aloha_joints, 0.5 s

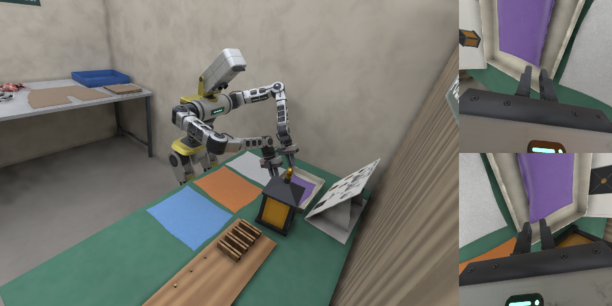R joints 86 13 -95 85 -123 75 -13, 555 -3 899, 50 0 -87, 87 0 50, 16. L joints 120 31 -145 101 -105 37 -13, 554 205 900, 50 0 -86, -86 0 -50, 16. Torso joints 383. Base. Camera 897 -985 1596, -48 72 -50, 78 61 13
[2.100, 0.537, -2.526, 1.759, -1.825, 0.642, -0.226, 0.14, 1.495, 0.226, -1.658, 1.476, -2.146, 1.317, -0.222, 0.15, 0.383, 0.000, 0.000, 0.000]

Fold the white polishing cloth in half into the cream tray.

[2.099, 0.538, -2.524, 1.760, -1.826, 0.644, -0.225, 0.14, 1.495, 0.227, -1.658, 1.478, -2.146, 1.317, -0.221, 0.15, 0.383, -0.058, 0.000, 0.000]
